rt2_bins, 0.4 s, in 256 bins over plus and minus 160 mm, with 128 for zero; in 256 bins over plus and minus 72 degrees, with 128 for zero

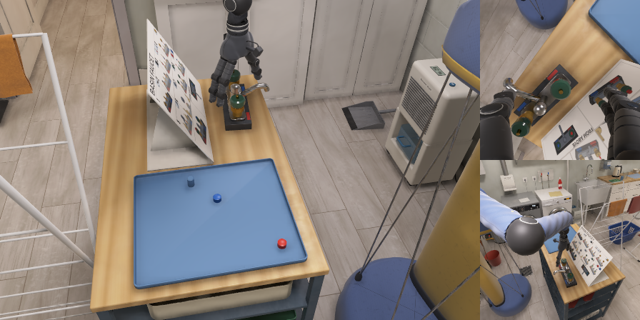R 529 -530 141, 0 0 -100, 89 45 0, 152, tips 0 -93 176, 15 90 178, -15 90 178. Camera 881 475 837, -24 -68 -69, -94 34 0

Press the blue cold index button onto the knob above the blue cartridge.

0 139 149 122 128 128 128 32 128 141 128 128 116 128 128 116 128
